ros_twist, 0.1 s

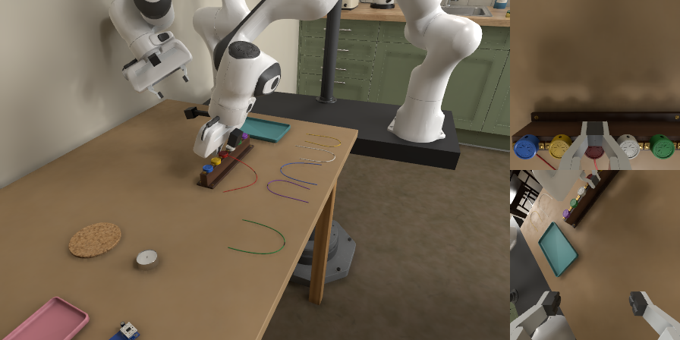R 422 -367 953, 13 62 -77, 62 -66 -42, 80. L 574 -150 852, -2 -34 -94, -100 6 0, 0. Camera 1285 251 1292, -78 -32 -53, -37 93 -2

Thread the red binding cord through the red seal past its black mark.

right_twist: {linear: {x: 0.000, y: 0.000, z: 0.000}, angular: {x: 0.00, y: 0.00, z: 0.00}}
right_gripper: {position: 0.080}
left_twist: {linear: {x: -0.005, y: -0.037, z: 0.001}, angular: {x: 0.00, y: 0.00, z: 0.00}}
left_gripper: {position: 0.000}
